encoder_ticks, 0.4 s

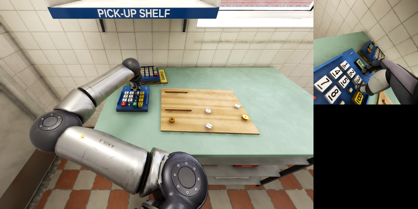R joints 105 -12 -92 108 95 -59 -37, 384 -508 60, 0 0 -100, 41 -91 0, 31, tips 12 18 105, 20 61 105, 5 61 106, -9 34 54. Torso joints 582. Base. Head -67 45. Camera 83 -77 458, 28 -65 -70, -92 -39 0
3242,1915,1000,3278,3133,1378,1632,31,12,18,105,20,61,105,5,61,106,-9,34,54,582,0,0,2048,1286,2555

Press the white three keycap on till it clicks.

3236,1886,992,3296,3094,1370,1695,30,13,18,105,20,61,105,5,61,106,-9,34,55,582,0,0,2048,1287,2555
